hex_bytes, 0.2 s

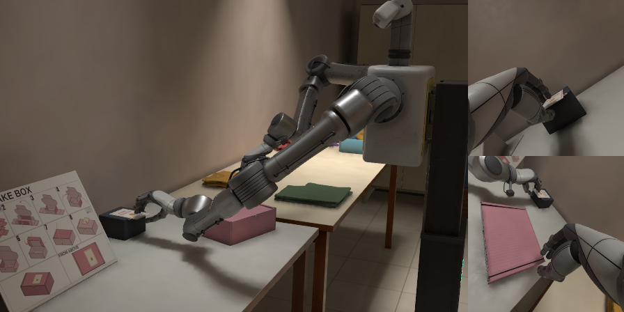R 87 492 2002, 5 100 0, -100 5 -2, 24, tips 15 31 134, 25 71 136, 7 71 136, -11 72 131. L -285 565 1814, -66 67 33, 60 74 -31, 25, tips 15 -31 134, 25 -72 135, 6 -72 135, -11 -71 131. Base. Camera 1429, 0 19 98, 100 -2 0

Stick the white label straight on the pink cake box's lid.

7FD7FD800800800800C4C8008008008008008008008008008008008008017C586F8027F77F7CF780080080080081E80080081E800800800800800800800
